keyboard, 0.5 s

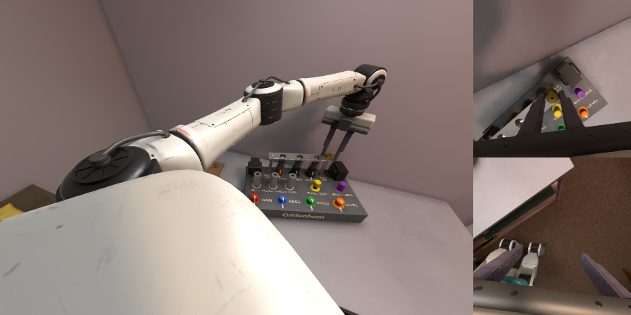R 352 244 -193, 0 100 0, 47 0 -88, 128. L 346 367 456, 0 100 0, 80 0 -61, 31. Base. Head 62 40. Camera 1337, 0 64 77, 100 0 0

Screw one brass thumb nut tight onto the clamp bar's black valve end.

L> q57
